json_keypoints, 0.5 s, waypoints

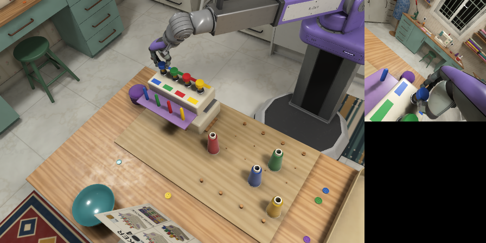R 711 -406 256, 1 1 -100, 11 -99 -1, 24, tips 14 28 122, 24 67 123, 6 67 122, -8 28 68, -17 31 58. Base. Camera 1230 266 1037, -37 -45 -81, -65 75 -11
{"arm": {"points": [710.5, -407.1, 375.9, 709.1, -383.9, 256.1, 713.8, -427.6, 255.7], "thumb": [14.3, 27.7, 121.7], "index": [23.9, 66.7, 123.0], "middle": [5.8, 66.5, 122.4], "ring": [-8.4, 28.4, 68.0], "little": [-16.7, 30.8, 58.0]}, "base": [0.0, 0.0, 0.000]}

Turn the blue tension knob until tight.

{"arm": {"points": [711.0, -405.9, 376.8, 727.3, -390.7, 256.8, 695.6, -421.3, 256.8], "thumb": [13.9, 26.9, 121.8], "index": [23.9, 67.6, 123.0], "middle": [5.8, 67.4, 122.4], "ring": [-8.3, 28.3, 68.0], "little": [-16.6, 30.7, 57.3]}, "base": [0.0, 0.2, 0.000]}
